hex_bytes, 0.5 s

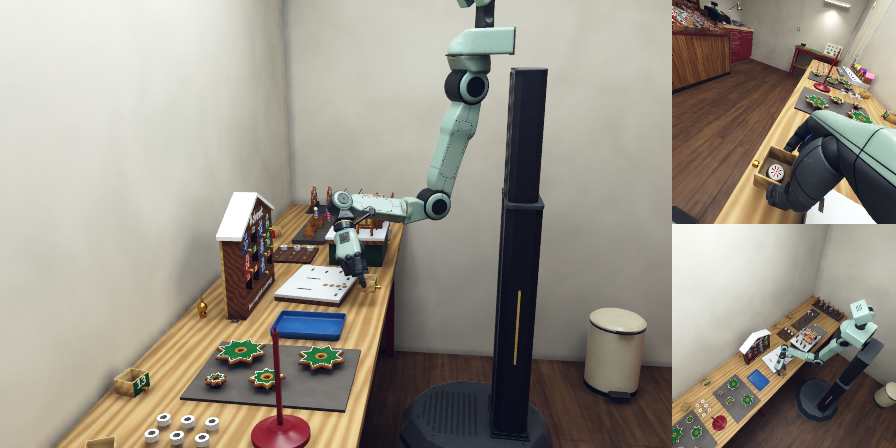R 73 675 1722, 33 94 -6, -17 0 -99, 33, tips 19 20 148, 19 92 150, 8 54 76, -13 51 67. Base. Camera 1611, -1 28 96, 100 2 0

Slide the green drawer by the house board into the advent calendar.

7708089B881482F807D80800800800800800800800800800800800800800800800
